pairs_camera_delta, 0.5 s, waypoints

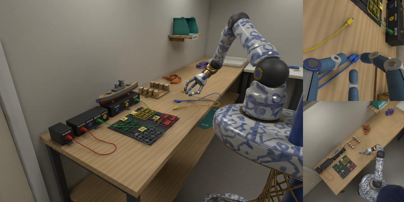R 230 -57 1208, -72 70 1, -60 -62 50, 30, tips 0 -23 146, 20 11 147, -20 11 146. Base. Camera 514, 0 -91 -41

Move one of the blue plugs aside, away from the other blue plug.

position x=+17 y=+5 z=+24 rotation rx=-0.1 ry=+1.2 rz=+1.3 grip=+1 thumb thumb_x=+0 thumb_y=+1 thumb_z=+0 index index_x=+0 index_y=+0 index_z=+0 middle middle_x=+0 middle_y=+0 middle_z=+0
